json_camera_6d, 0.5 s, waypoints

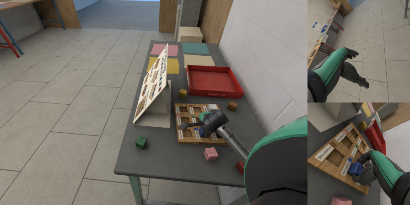R 241 129 670, 27 70 66, 3 -69 72, 34, tips 15 18 124, 23 67 125, 7 67 125, -10 43 56, -22 42 51. L -581 95 237, -1 72 69, 42 63 -65, 96, tips 15 12 123, 21 -106 124, 4 -106 125, -13 -107 122, -28 -104 102. Base. Head -25 42. Camera 593, 1 -72 -69
{"right": {"position": [0.241, 0.129, 0.670], "rotation": [-0.962, 0.174, 0.210, 0.033, -0.691, 0.722], "gripper": 0.034, "thumb": [0.015, 0.018, 0.124], "index": [0.023, 0.067, 0.125], "middle": [0.007, 0.067, 0.125], "ring": [-0.010, 0.043, 0.056], "little": [-0.022, 0.042, 0.051]}, "left": {"position": [-0.581, 0.095, 0.237], "rotation": [0.907, -0.283, 0.313, 0.422, 0.631, -0.651], "gripper": 0.096, "thumb": [0.015, 0.012, 0.123], "index": [0.021, -0.106, 0.124], "middle": [0.004, -0.106, 0.125], "ring": [-0.013, -0.107, 0.122], "little": [-0.028, -0.104, 0.102]}, "base": [0.000, 0.000, 0.000], "head": [-0.437, 0.733]}

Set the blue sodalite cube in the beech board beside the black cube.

{"right": {"position": [0.240, 0.133, 0.673], "rotation": [-0.962, 0.174, 0.210, 0.033, -0.691, 0.723], "gripper": 0.019, "thumb": [0.016, 0.035, 0.121], "index": [0.022, 0.059, 0.124], "middle": [0.006, 0.058, 0.122], "ring": [-0.010, 0.043, 0.055], "little": [-0.022, 0.042, 0.051]}, "left": {"position": [-0.581, 0.095, 0.238], "rotation": [0.907, -0.283, 0.313, 0.422, 0.631, -0.651], "gripper": 0.096, "thumb": [0.015, 0.012, 0.123], "index": [0.021, -0.106, 0.124], "middle": [0.004, -0.106, 0.125], "ring": [-0.013, -0.107, 0.122], "little": [-0.028, -0.104, 0.102]}, "base": [0.000, 0.000, 0.000], "head": [-0.437, 0.733]}
